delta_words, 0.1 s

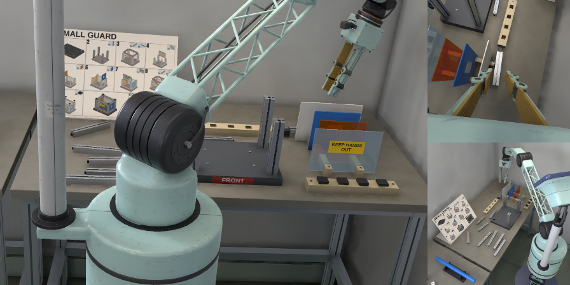R 466 707 1951, -33 94 -8, -20 1 98, 40. Base. Camera 888, 4 44 90, 100 -9 0

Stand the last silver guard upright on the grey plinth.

R right 1 down 34 away 2 tipaway 1 B500500500
